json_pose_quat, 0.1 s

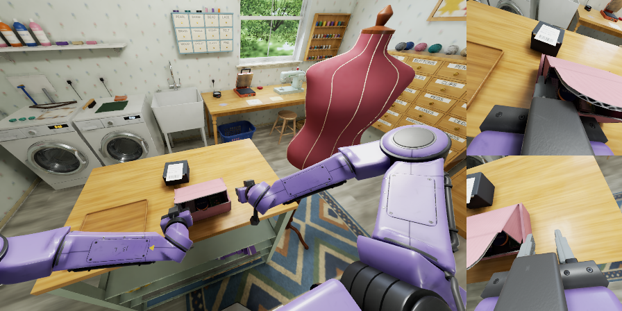R 480 -213 127, 71 -3 -71, -7 -100 -3, 42. L 516 56 101, 89 -2 -45, 0 -100 6, 2. Base. Camera 116 -31 661, 71 -27 -65, -36 -93 0
{"right": {"position": [0.480, -0.213, 0.127], "rotation": [0.000, 0.922, -0.040, 0.384], "gripper": 0.042}, "left": {"position": [0.516, 0.056, 0.101], "rotation": [0.023, 0.853, 0.015, 0.522], "gripper": 0.002}, "base": [0.000, 0.000, 0.000]}

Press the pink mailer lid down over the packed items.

{"right": {"position": [0.493, -0.218, 0.138], "rotation": [0.000, 0.959, -0.035, 0.280], "gripper": 0.047}, "left": {"position": [0.516, 0.056, 0.100], "rotation": [0.025, 0.852, 0.016, 0.522], "gripper": 0.000}}
